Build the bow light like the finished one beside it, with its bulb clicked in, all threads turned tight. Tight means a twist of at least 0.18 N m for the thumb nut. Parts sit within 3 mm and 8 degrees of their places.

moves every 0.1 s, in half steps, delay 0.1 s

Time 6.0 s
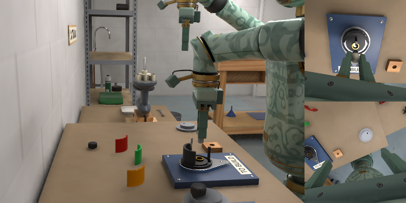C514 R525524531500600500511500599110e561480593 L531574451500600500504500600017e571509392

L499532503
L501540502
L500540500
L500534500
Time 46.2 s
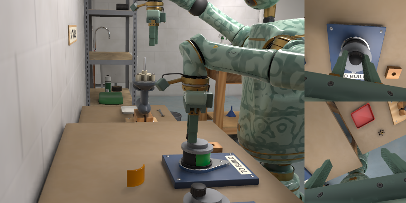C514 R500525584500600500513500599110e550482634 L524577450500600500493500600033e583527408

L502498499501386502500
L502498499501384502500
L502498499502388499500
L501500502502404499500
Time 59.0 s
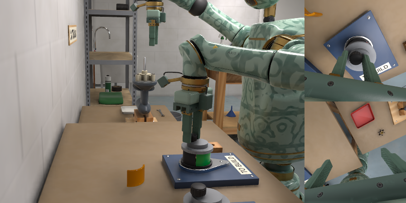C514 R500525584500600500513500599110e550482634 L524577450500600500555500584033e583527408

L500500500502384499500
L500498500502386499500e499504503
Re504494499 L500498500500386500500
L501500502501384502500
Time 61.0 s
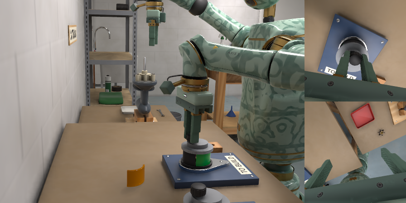C514 R500525584500600500513500599110e550482634 L524577450500600500477500597025e583527408

L504500499497614499500
L503500497497614499500
L503500497498616501500
L503500497498614501500
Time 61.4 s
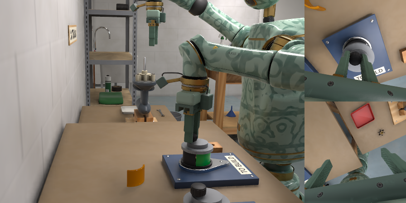C514 R500525584500600500513500599110e550482634 L524577451500600501560499580025e583527408

L503500497496614501500
L502500495496616501500
L500500496496616501500e498506501
L500500496496614501500
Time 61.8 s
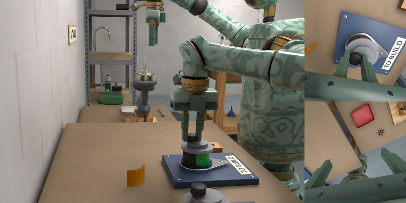C514 R500525584500600500513500599110e550482634 L524577451500600501600500506025e583527408

L500500496498614501500
L500500496498616501500
L500500496498616501500
L499500496498616501500
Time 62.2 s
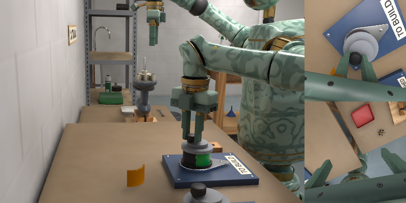C514 R501525584500600500513500599110e550482634 L525577451501600501569500427025e583527408

L499500496499614503500
L499500496499614503500e504500500
Re498500501 L499500496498616501500e502508499
L499500496498614501500
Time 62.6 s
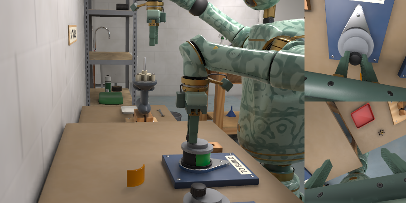C514 R501525584500600500512500599110e550482634 L525577450500600500489500401025e583527408

L499500498498614501500
L499500498498612501500
L499500498499598503500
L499500498499574503500
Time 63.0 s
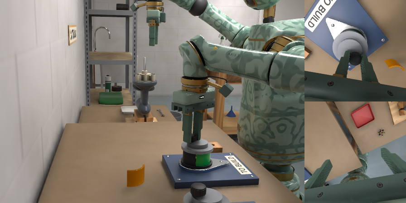C514 R500525584500600500513500599110e550482634 L525577450501600500418501442025e583528408

L499500498498542501500
hold
hold
L500500500498498501510
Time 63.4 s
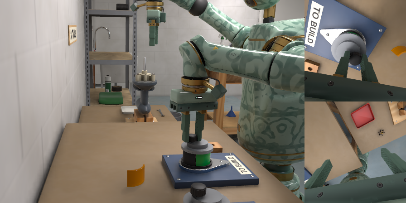C514 R500525584500600500513500599110e550482634 L525577450500600500406501466025e583528408

L500500500498492501508
L500500500501472502500
L500498500501448502500
L502498499500422500500
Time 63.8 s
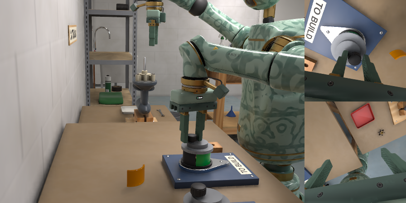C514 R500525584500600500513500599110e550482634 L524577450500600500412500452033e583528408

L502498499500404500500
L500500500500396500500
L501500502500396500500
L501500502500396500500
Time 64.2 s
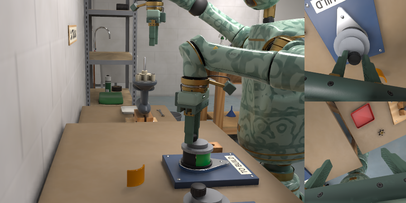C514 R500525584500600500513500599110e550482634 L524577450500600500466500406033e583527408

L501498502503396501500
L502498499503394501500
L502500499500394500500
L500500500500396500500
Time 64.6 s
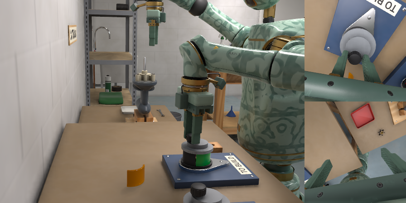C514 R500525584500600500513500599110e550482634 L525577450500600500543500410033e583527408

L500498500500396500500
L502498499500394500500e501504502
L502500499500394500500
L500500500502396499500
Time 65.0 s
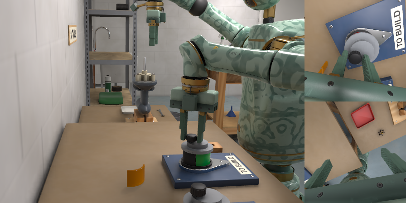C514 R500525584500600500513500599110e550483634 L525577450500600500595500468033e583527408

L501498502502396499500
L503498501500394500500
L500500500500398500500
L500500500500412500500
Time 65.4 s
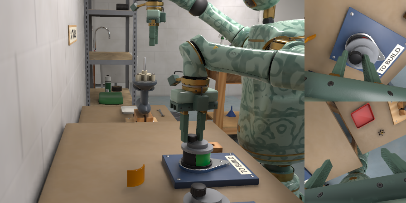C514 R500525584500600500513500599110e550483634 L525577450500600500589500545033e583526408

L500500500500434500483
L503498501501464502500
hold
L499498498500498500500
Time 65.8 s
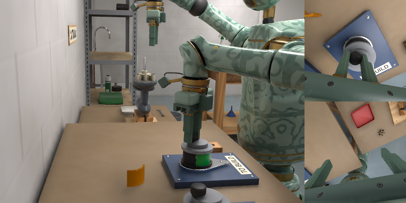C514 R500525584500600500513500599110e550483634 L525577450500600500564500577025e583526408

L499498498500504500500
L499498498500526500500
L499498498500554500500
L499498498498580501500
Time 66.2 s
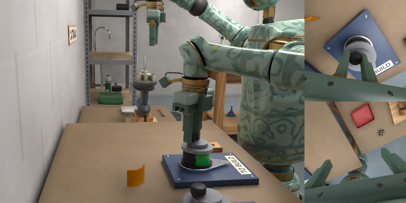C514 R500525584500600500513500599110e550483634 L525577450500600500574500568025e583526408

Re498500501 L499498498498598501500e500508500
L499498498498606501500
L499498498498608501500
L501498497498606501500
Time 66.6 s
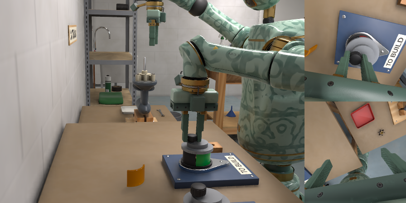C514 R500525584500600500513500599110e550483634 L524577450500600500600500501025e583527408

L501498497498604501500
L501498497498606501500
L501498497498606501500
L501498497498606501500
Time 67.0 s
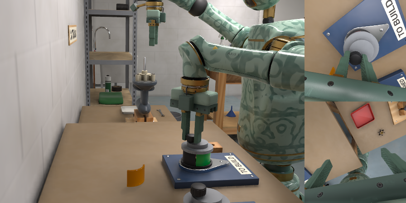C514 R500525584500600500513500599110e550483634 L524577450501600501571500429025e583527408

L501498497498606501500
L501498497499606503500
L501498497499604503500
L501498497498590501500
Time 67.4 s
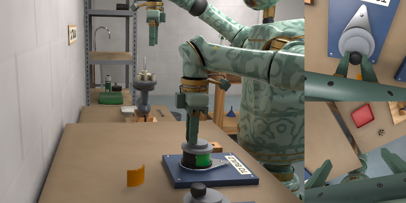C514 R500525584500600500513500599110e550483634 L524577450500600500500500400025e583527408

L501498497498570501500
L501498497498542501500
Re498500501 Le500508500
hold
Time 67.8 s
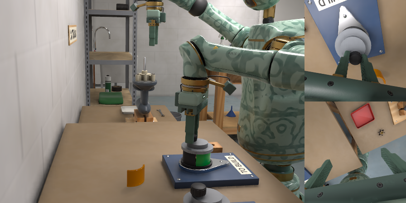C514 R500525584500600500513500599110e550483634 L524577451500600500460500408025e583527408

hold
hold
L501500497500502500520
hold
hold
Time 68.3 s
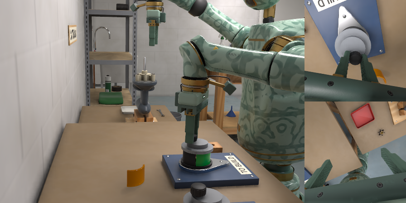C514 R500525584500600500513500599110e550483634 L524577450500600500459500409030e583528408

hold
L503496501
L502480499
L502460499
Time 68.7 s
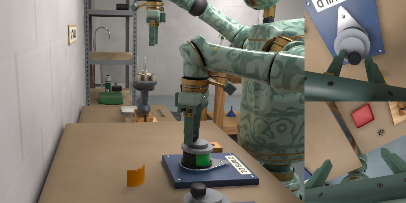C514 R500525584500600500513500599110e550483634 L524577450500600500459500409045e583528408

L507438502
L519424503
L545432506
L568454508
